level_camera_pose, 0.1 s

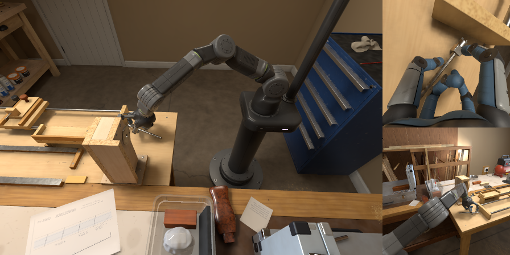R -236 672 564, -37 91 18, 44 0 90, 27, tips 0 -18 147, 50 0 147, 0 26 147, 20 0 94. Camera 1560, 1 76 65, 100 -1 0
R441668391463591518544500590027t500500500i500500500m500500500r500500500

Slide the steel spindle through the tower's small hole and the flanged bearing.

R441670391462591517541500591028m500501501
